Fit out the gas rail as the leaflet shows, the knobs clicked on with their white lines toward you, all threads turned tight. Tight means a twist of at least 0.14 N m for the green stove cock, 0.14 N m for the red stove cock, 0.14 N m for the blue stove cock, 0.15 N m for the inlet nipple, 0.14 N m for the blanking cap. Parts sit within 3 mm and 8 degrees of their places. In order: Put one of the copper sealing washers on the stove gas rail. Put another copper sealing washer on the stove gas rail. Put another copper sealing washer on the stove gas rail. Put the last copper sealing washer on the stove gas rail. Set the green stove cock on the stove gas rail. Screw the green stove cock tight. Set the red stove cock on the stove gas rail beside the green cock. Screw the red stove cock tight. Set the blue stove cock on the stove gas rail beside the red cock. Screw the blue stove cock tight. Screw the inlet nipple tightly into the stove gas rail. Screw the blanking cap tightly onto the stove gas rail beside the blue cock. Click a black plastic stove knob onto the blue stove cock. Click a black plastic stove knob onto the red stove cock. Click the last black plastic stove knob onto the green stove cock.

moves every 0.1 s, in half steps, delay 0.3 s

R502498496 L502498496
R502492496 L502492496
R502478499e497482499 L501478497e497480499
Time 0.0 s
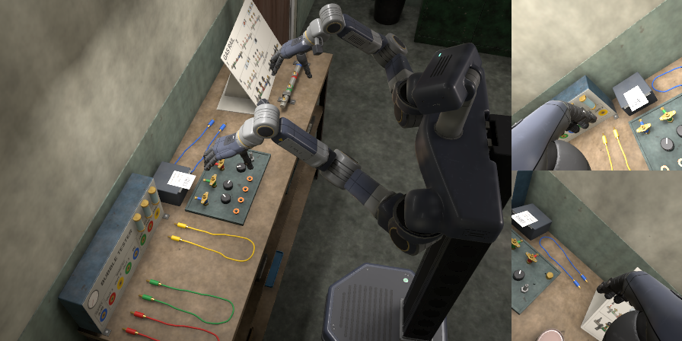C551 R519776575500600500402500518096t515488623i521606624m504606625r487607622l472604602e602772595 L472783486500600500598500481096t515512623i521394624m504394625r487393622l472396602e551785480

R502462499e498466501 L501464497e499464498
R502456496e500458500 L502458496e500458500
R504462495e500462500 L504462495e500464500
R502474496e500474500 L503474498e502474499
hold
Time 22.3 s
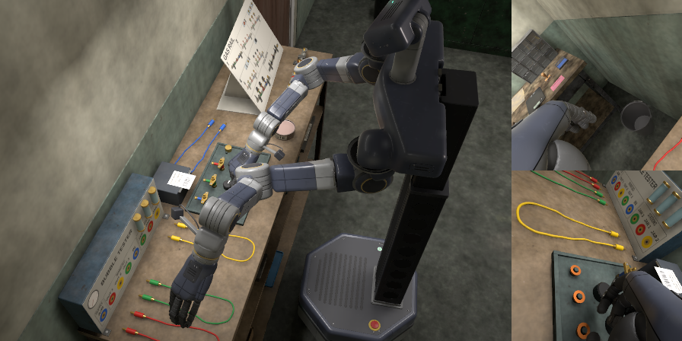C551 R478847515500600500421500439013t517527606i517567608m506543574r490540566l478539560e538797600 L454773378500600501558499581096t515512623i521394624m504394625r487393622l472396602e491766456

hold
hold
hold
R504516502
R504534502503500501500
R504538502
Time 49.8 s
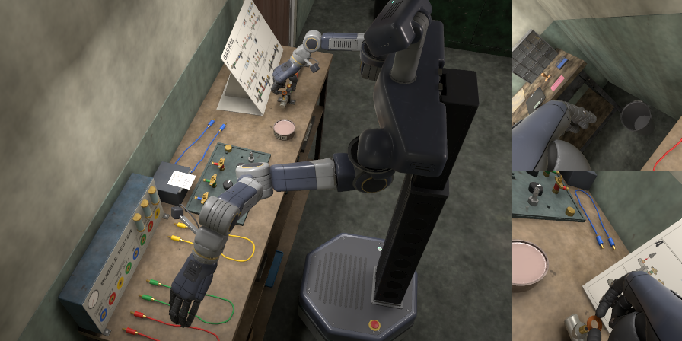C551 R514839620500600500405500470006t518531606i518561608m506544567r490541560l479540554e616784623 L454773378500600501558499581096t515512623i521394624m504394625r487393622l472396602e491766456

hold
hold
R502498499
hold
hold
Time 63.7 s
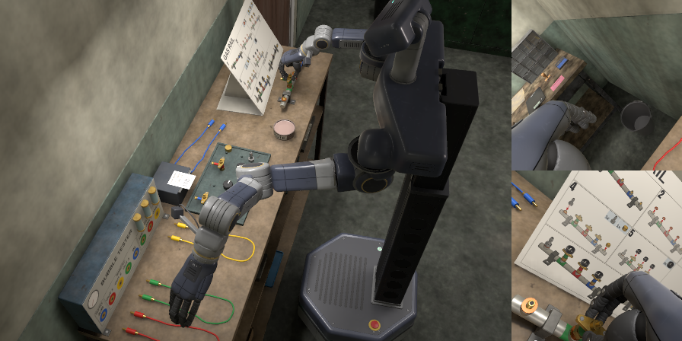C551 R521834638498600502406498534012t515533624i523559625m506560625r490542556l478541551e624780621 L454773378500600501558499581096t515512623i521394624m504394625r487393622l472396602e491766456

R502504496499532498500
R502504496499564498500
R503502498500584500500
R503502498500594500500
R503502498500578500500t501508498i500496499m499495498
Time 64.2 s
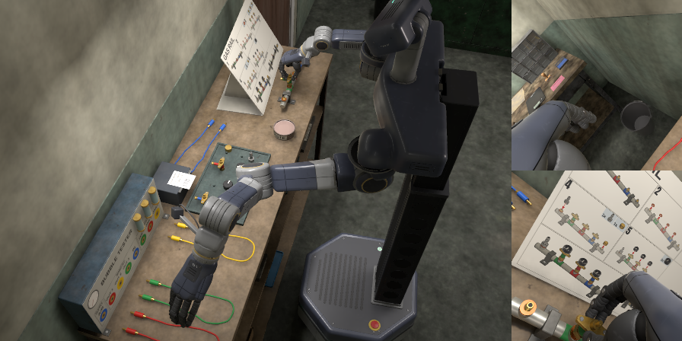C551 R521834638499600502410498543012t514533624i523559625m507560625r490543556l478541551e624781620 L454773378500600501558499581096t515512623i521394624m504394625r487393622l472396602e491766456

R503502498500540500500t500499500i500499500m500499500
Rt500498500i500502500m500501500
Rt500497500i499503500m500502500
Rt500497500i499504500m500503500
Rt501493500i500508500m500507499r500499502l500499501
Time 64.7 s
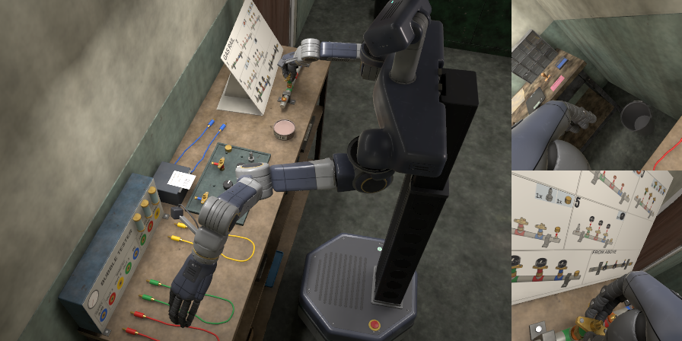C551 R521834638500600503455498589014t513532624i524560626m507562626r490543556l478541551e611795620 L454773378500600500558499581096t515512623i521394624m504394625r487393622l472396602e491766456

Rt501485500i500519499m500517499r500500504l501498505
Rt501485500i500524499m499516500r500499504l500499504
Rt501489500i500521498r500498506l500499503
Ri501508500m500503500r500498505l500499504
Rr500499504l501499504
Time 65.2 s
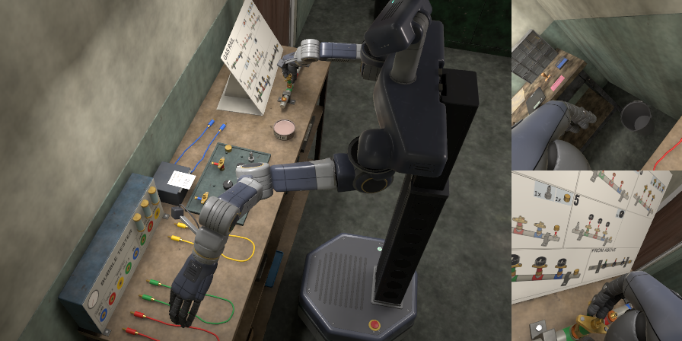C551 R521834638500600502455498589040t514520624i523575625m507576625r490542559l478540554e611795620 L454773378500600501558499581096t515512623i521394624m504394625r487393622l472396602e491766456

Ri501496501
R485498495500484500500i500495501r500500502e496486509
R457496487496456500500r500500501l500500501e491474520
R437498489494436501500e484468524
R432508504498430501500e479466527
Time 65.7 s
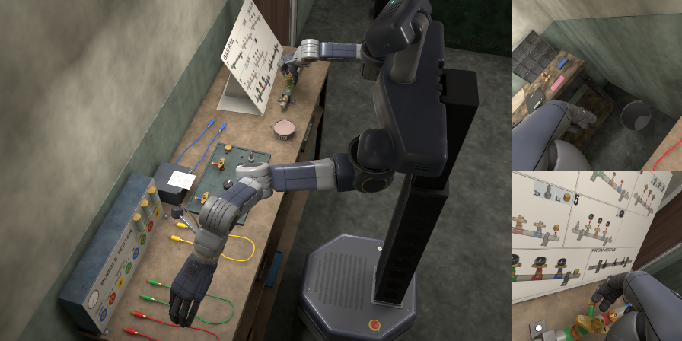C551 R520835638500600502454498589055t515512624i524584625m507581625r490540565l479539559e611794620 L454773378500600500558499581096t515512623i521394624m504394625r487393622l472396602e491766456

R448514522500428500500e486464523
R475514532498428501500
R505508539499446503500
R528502542500476504500
R540500532
